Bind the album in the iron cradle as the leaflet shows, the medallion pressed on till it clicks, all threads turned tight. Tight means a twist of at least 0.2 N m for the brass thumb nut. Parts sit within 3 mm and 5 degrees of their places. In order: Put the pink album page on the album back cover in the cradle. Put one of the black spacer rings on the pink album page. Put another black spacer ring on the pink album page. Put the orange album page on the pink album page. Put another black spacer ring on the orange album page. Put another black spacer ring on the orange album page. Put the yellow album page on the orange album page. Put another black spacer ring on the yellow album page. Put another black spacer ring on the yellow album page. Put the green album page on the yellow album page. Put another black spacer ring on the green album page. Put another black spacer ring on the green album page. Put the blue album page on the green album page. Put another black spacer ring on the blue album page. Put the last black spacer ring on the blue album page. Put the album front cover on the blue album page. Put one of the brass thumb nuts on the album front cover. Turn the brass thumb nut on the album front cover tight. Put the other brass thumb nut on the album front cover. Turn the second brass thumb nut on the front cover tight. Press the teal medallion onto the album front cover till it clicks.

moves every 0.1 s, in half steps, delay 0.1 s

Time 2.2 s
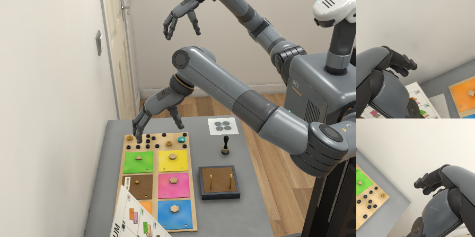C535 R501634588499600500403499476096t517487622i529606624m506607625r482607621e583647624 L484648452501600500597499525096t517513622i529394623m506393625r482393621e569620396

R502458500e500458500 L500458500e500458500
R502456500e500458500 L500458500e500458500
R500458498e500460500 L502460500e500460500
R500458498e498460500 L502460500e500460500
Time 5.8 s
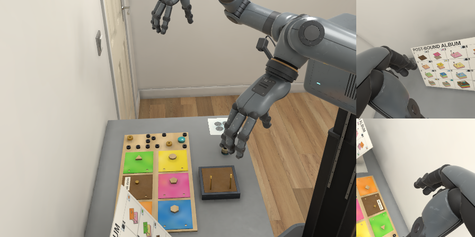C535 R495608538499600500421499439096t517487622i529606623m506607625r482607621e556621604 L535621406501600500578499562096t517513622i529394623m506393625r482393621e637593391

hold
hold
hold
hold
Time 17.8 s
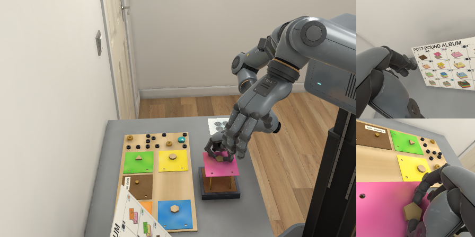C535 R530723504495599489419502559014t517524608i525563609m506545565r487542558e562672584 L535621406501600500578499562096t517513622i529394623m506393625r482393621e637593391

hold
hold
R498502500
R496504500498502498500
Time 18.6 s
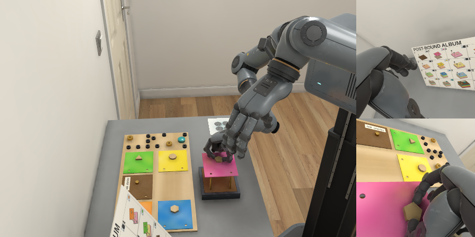C535 R530724504496599489420504560014t517524608i525563609m506545565r487542558e562672584 L536621406501600500578500562096t517513622i529394623m506393625r482393621e637593391

R500508500
R500508500
R502508500
R502508500
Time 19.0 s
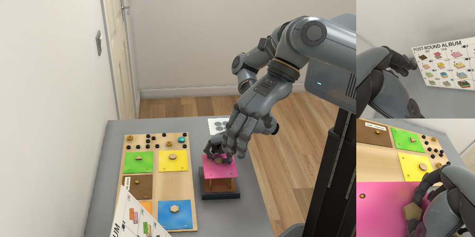C535 R530725504496599489420504560014t517524608i525563609m506545565r487542558e563672584 L536621406501600500578499562096t517513622i529394623m506393625r482393621e637593391

hold
hold
R500500500
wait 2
R500500500
R500502500
R500504500
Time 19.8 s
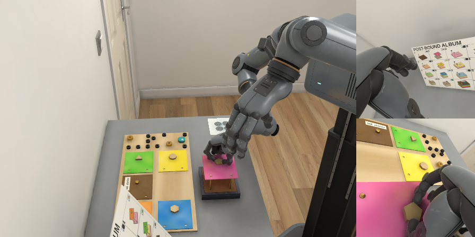C535 R530726504496599489420504560014t517524608i525563609m506545565r487542558e563672584 L536621406501600500578499562096t517513622i529394623m506393625r482393621e637593391

R500506500
R500508500
R500508500
R500512500
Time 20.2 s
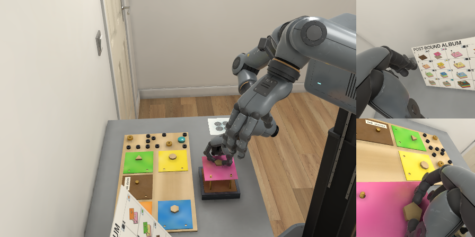C535 R530728504496599489420504560014t517524608i525563609m506545565r487542558e563673584 L536621406501600500578499562096t517513622i529394623m506393625r482393621e637593391

R500516500
R500520500
R500524500
R500528500
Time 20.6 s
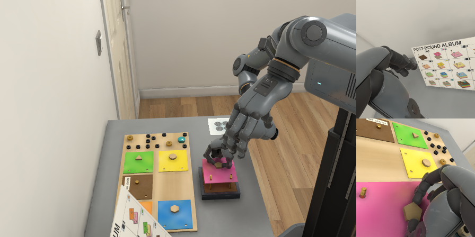C535 R530732504496599489420504560014t517524608i525563609m506545565r487542558e564674583 L536621406501600500578499562096t517513622i529394623m506393625r482393621e637593391

R502530500
R502528500e498502496
R500526500
R500522500
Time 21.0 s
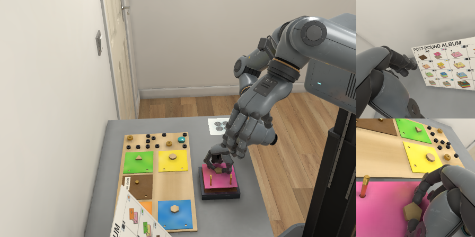C535 R530738504496599489420503560014t517524608i525563609m506545565r487542558e564675582 L536621406501600500578500562096t517513622i529394623m506393625r482393621e637593391

R500518500
R500510500
hold
hold
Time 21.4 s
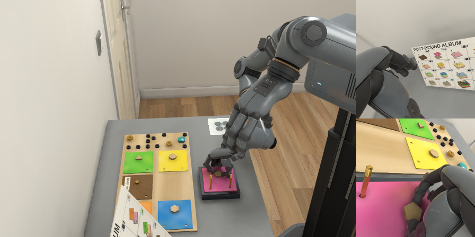C535 R530741504496599489420504559014t517524608i525563609m506545565r487542558e564675582 L536621406501600500578499562096t517513622i529394623m506393625r482393621e637593391

Ri500497499
Rt500501500i500499500
Rt500499500i500501500
Rt500498500i500501500
Rt500497500i500502500
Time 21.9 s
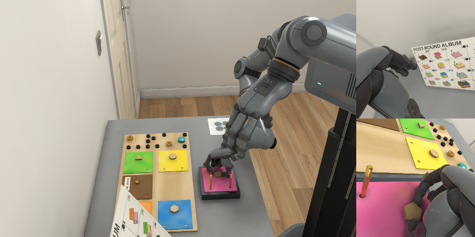C535 R530741504496599489420504559014t517523608i525564609m506545565r487542558e564675582 L536621406501600500578499562096t517513622i529394623m506393625r482393621e637593391

Rt500497500i500503500
Rt500496500i501506500m500500502r500500501
Rt500498500i501507500m500499505r500499504
Rt500501500m500500506r500498506
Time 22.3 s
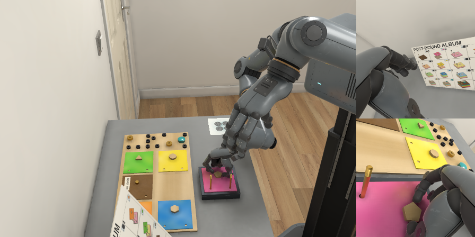C535 R530741504496599489420504560021t517519608i526569609m506544567r487542559e564675582 L536621406501600500578499562096t517513622i529394623m506393625r482393621e637593391

Rm500500506r500499506
R500494500m500500505r500499504
R500476500r500500503
R500452502
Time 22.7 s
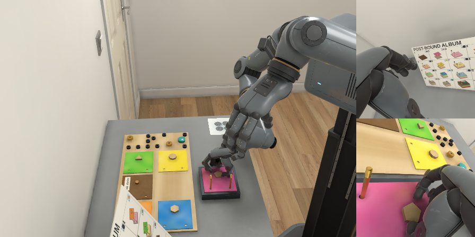C535 R529739504496599489420504560021t517521608i526572609m506544574r487540566e564675582 L536621406501600500578499562096t517513622i529394623m506393625r482393621e637593391

R500426502m500500501e488484510
R498408504e484478514
R483412527502494500500e485460534
R466430555504486500500e490434560
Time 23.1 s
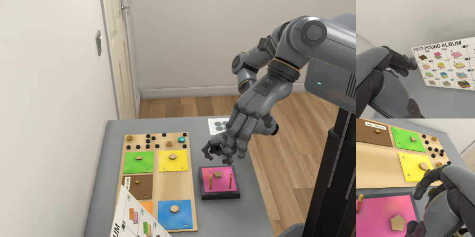C535 R528721506496599489419503558021t517521608i526572609m506544575r487540567e562669587 L536621406501600500578499562096t517513622i529394623m506393625r482393621e637593391

R450460577504478500500e496406580
R443486592504472500500e504382584
R441500596506468500500e510370576
R443504594506466500500e512366556
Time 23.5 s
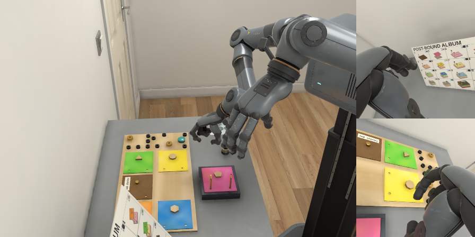C535 R516716525498600492409502541021t517521608i526572609m506544575r487540567e562645604 L536621406501600500578500562096t517513622i529394623m506393625r482393621e637593391

R443512592506464502500e511372538
R443524588506464502500e509398520
R446544582506466500500e512446512
R454562571504468500500e510494506
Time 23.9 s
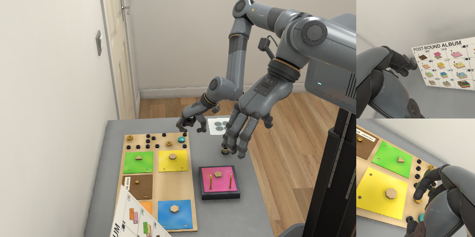C535 R504721545500600497401501515021t517521608i526572609m506544575r487540567e564624610 L536621406501600500578500562096t517513622i529394623m506393625r482393621e637593391

R466580555504474502500e512538504
R479588535504480502500e512566500
R492574512
R500554502500496500500
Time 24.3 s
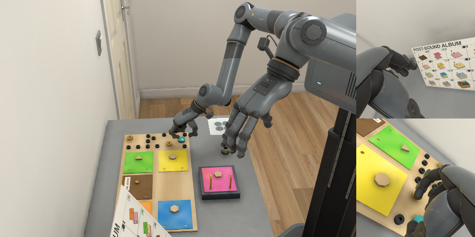C535 R498739554500600500400500500021t517521608i526572609m506544575r487540567e567634609 L535621406501600500578500562096t517513622i529394623m506393625r482393621e637593391

R502526498
R502508498
hold
hold
R498516498t500503500i500497500
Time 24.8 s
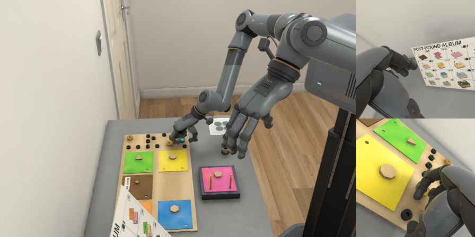C535 R498742553500600500400500499021t517521608i526572609m506544575r487540567e567638609 L536621406501600500578499562096t517513622i529394623m506393625r482393621e637593391

R498530496t500505500i499494500
R498530496
R500520498i499494499
R500510498i499494499
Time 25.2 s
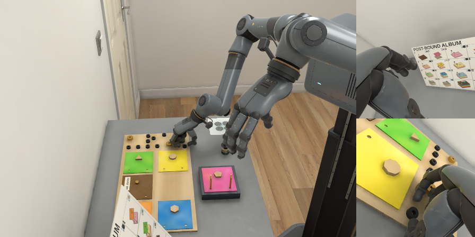C535 R498747553500600500400500499014t517525608i526567609m506544575r487540567e568644608 L536621406501600500578499562096t517513622i529394623m506393625r482393621e637593391

Rt500501500
Rt500502500i499495500
Rt500503500i499496500
Rt500504500i499496500
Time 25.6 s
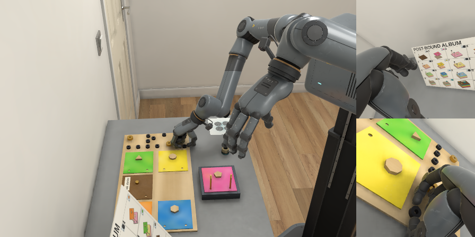C535 R498748553500600500400500499009t517527608i525561609m506544575r487540567e568645608 L536621406501600500578500562096t517513622i529394623m506393625r482393621e637593391

Rt500504500i499496500
Rt500504500i499496500
Rt501501499i500499499
R502504502t501503499i500497498m500500498r500500498
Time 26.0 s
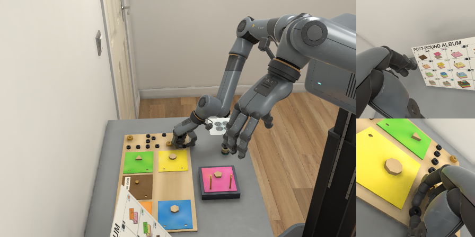C535 R498748553500600500400500499006t517529608i525558609m506544575r487540567e568644608 L536621406501600500578500562096t517513622i529394623m506393625r482393621e637593391

Rt501505498i499495497m500500497r500500497
R502498502
R502492502t501506498i500494497m500500497r500500497
R500482502i500493497m500500497r500500497
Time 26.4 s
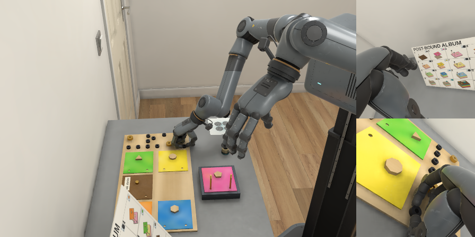C535 R498747553500600500400500499005t517530607i525558609m506544572r487540564e568644608 L536621406501600500578499562096t517513622i529394623m506393625r482393621e637593391

R500476502m500500497
R500484500m500500497r500500497
hold
Rm500500497r500500497
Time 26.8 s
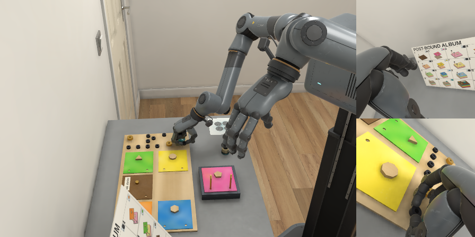C535 R498744553500600500400500499004t517530607i525558609m506544568r487540560e568641609 L536621406501600500578500562096t517513622i529394623m506393625r482393621e637593391

hold
R500496500m500500497r500501498
R502472498500498500500
R504444494500496500500e484438506
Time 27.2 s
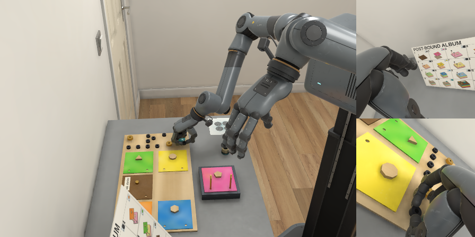C535 R498742553500600500400500498004t517530607i525558609m506544565r487541558e568638609 L536621406501600500578499562096t517513622i529394623m506393625r482393621e637593391

R507418482500490500500m500501498r500501499e474406503
R513402462500482500500
R522410433500478500500
R531428411500474500500e465432475
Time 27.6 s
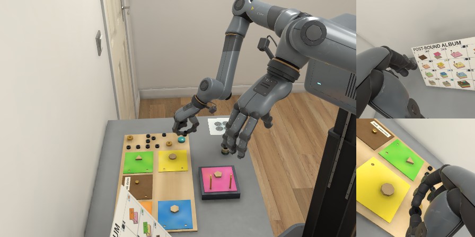C535 R501723544500600500401500487005t517530607i525558609m506545563r487542557e562618608 L536621406501600500578500562096t517513622i529394623m506393625r482393621e637593391

R537450395500472500500
R537470389500472498500
R537484385498472500500
R539496383498472500500
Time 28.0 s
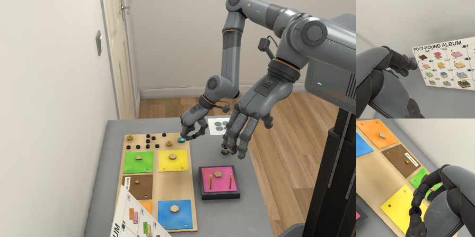C535 R509715520500600500406500466005t517530607i525558609m506545563r487542557e556622604 L536621406501600500578499562096t517513622i529394623m506393625r482393621e637593391

R541498381500474500500
R541498381500476500500
R537500387498480500500
R531504403498486500500e476578443
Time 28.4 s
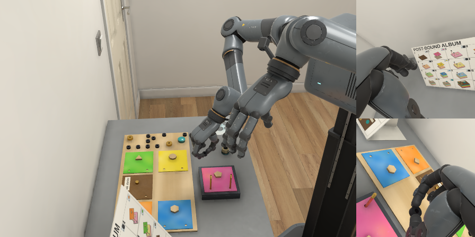C535 R518715495500600500413500450005t517530607i525558609m506545563r487542557e551646595 L536621406501600500578500562096t517513622i529394623m506393625r482393621e637593391

R522514435
R511520470500498500500
R504514492
hold
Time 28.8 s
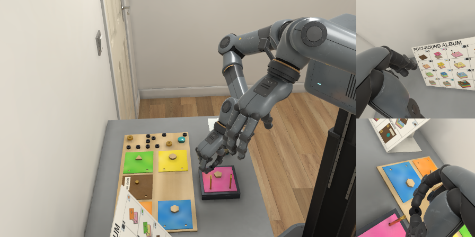C535 R521719486500600500415500448005t517530607i525558609m506545563r487542557e549654589 L536621406501600500578499562096t517513622i529394623m506393625r482393621e637593391

R500500502 L500500502
hold
R500502498t500505499i499493496r500501500 L500500498
R498512496
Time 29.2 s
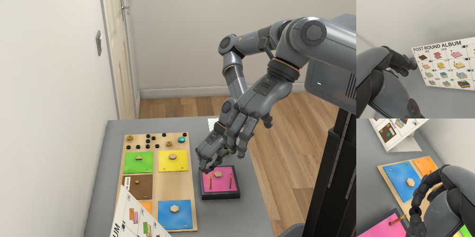C535 R521719486500600500415500448005t517530607i525558609m506545563r486542557e549655588 L536621406501600500578499562096t517513622i529394623m506393625r482393621e637593391

R496522494
R498526496
R500522498
R500516500
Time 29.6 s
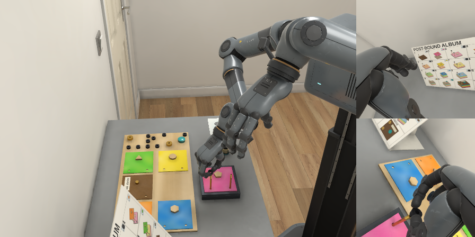C535 R520724485500600500415500448004t516530607i525557609m506545563r486543557e550658587 L536621406501600500578499562096t517513622i529394623m506393625r482393621e637593391

R500512500
R500512500
R500516502
R500520502
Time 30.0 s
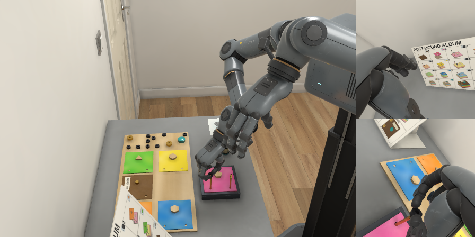C535 R520727485500600500415500448004t516530607i525557608m506545563r486543557e551659586 L536621406501600500578500562096t517513622i529394623m506393625r482393621e637593391

R500526502
R500540504
R498546502t502507498
R498546500
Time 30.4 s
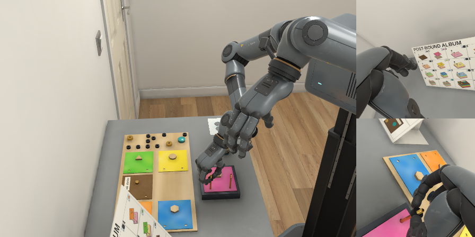C535 R520733485500600500415500448005t516530608i525556608m506545563r486543557e553663585 L536621406501600500578500562096t517513622i529394623m506393625r482393621e637593391

R498542500
R498536500e504510492
R498528500
R498516500
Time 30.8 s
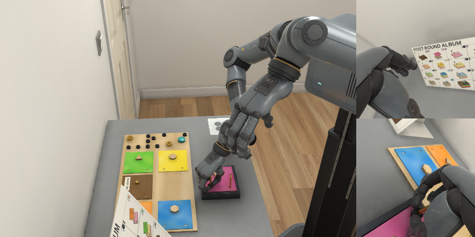C535 R520741485500600500415500448005t517530608i525556608m506545563r486543557e554665584 L536621406500600500578500562096t517513622i529394623m506393625r482393621e637593391

hold
R498502500
L500500500
R500500500
hold
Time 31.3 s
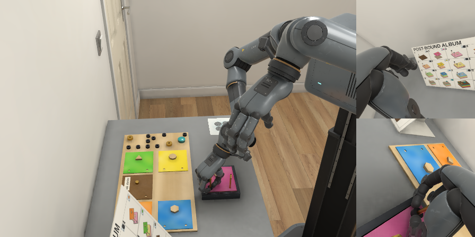C535 R520742485500600500415500448005t517530608i525556608m506545563r486543557e554666583 L536621406501600500578500562096t517513622i529394623m506393625r482393621e637593391

hold
hold
hold
R500500500
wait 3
Rt501503499i500497499
R498500500t500499500i500501500
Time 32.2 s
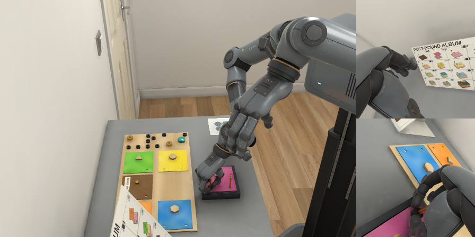C535 R520741485500600500415500448005t517530608i525556608m506545563r486543557e554666584 L536621406501600500578500562096t517513622i529394623m506393625r482393621e637593391

hold
Rt500498500i500502500
Rt500498500i500503500
Rt500496500i500504500
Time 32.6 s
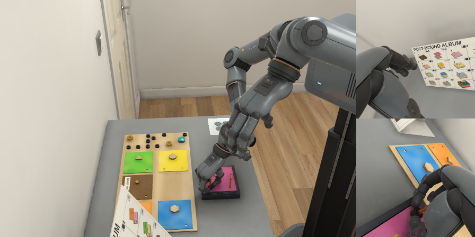C535 R520741485500600500415500448007t517528608i525558608m506545563r486543557e554666584 L536621406501600500578500562096t517513622i529394623m506393625r482393621e637593391

Rt500491500i501511500m500499505r500498504
R500500500t500491501i501512500m500500506r500498506
Rt501496500m500501507r500498507
Rt501501499m500500506r500499505
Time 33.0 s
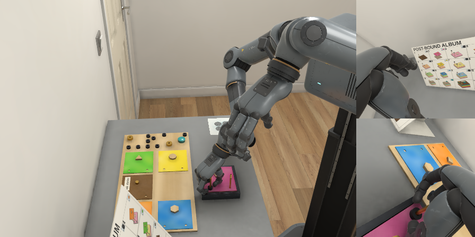C535 R520742485500600500415500448021t516519608i526569608m506544568r487541561e554666583 L536621406501600500578499562096t517513622i529394623m506393625r482393621e637593391

R500484502m500499505r500499504
R500458502m500499504
R500426502r500500502
R500398502
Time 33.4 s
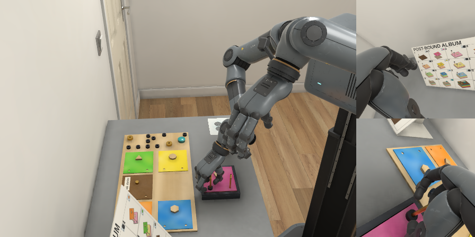C535 R520737485500600500415500448020t517521607i526572608m506544573r487540566e553664585 L536621406501600500578499562096t517513622i529394623m506393625r482393621e637593391

R495402528500504500500m500500501e483434537
R484426568500512500500e498412558
R475462601500520500500e516406566
R471492615500526498500e526406561
